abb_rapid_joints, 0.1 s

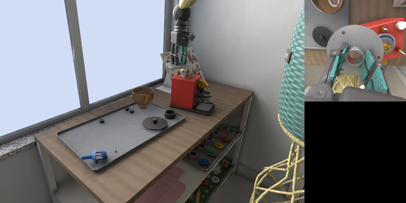R joints 146 18 -10 118 -19 -26 32, 619 -403 1076, 0 1 -100, -56 -83 -1, 41. Torso joints 786. Base. Camera 301 628 1327, 38 -83 -42, -91 -42 1
MoveAbsJ [145.9,17.8,-10.4,117.9,-18.5,-26.4,32.2], vmax, fine, tool0;
g_MoveTo 41.4;
Set_torso [786.0];
Set_base [0.0,0.0,0.0];

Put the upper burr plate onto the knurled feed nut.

MoveAbsJ [147.1,20.6,-15.1,118.1,-19.3,-25.6,34.2], vmax, fine, tool0;
g_MoveTo 31.3;
Set_torso [787.1];
Set_base [0.0,0.1,0.0];
